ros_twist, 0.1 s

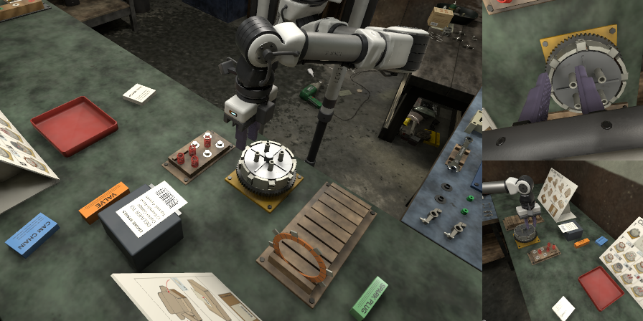R 713 14 130, 0 -1 -100, -95 30 0, 30. Base. Camera 1192 152 610, -64 -20 -74, -36 93 7

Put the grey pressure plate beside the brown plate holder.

twist: {linear: {x: -0.038, y: 0.150, z: -0.054}, angular: {x: 0.00, y: 0.00, z: 0.00}}
gripper: {position: 0.030}
cmd_vel: {linear: {x: 0.000, y: 0.000}, angular: {z: 0.00}}
